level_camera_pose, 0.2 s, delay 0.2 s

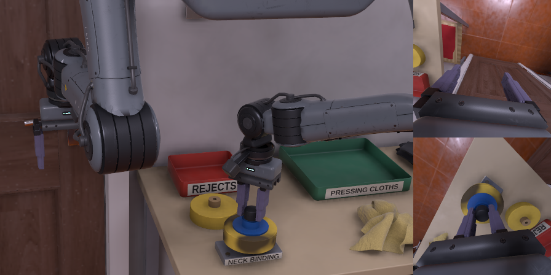R 128 712 1197, 0 100 0, -89 0 46, 31. L -243 601 1180, 0 100 0, -96 0 -28, 94. Base. Camera 819, 2 42 91, 100 -5 0
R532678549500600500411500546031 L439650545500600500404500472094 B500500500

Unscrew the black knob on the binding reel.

R532678550501600500407501464000
